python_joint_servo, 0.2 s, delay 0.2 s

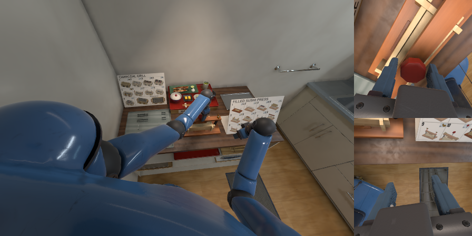R joints -4 15 118 0 -112 -36, 548 -179 1104, 36 3 -93, 62 -76 21, 64. L joints -13 44 50 0 -93 -24, 664 83 988, 1 0 -100, -60 -80 0, 53. Torso joints 800. Base. Head 24 54. Camera 97 30 1716, 54 24 -81, 41 -91 0
right.servo_j([-0.075, 0.265, 2.053, 0.005, -1.949, -0.635])
right.gripper.move(0.064)
left.servo_j([-0.224, 0.765, 0.871, 0.000, -1.628, -0.421])
left.gripper.move(0.053)
torso.move(0.800)
base.move(0.000, 0.000, 0.000)
head.move(0.420, 0.943)

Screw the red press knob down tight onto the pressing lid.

left.servo_j([-0.225, 0.770, 0.860, 0.000, -1.628, 0.536])
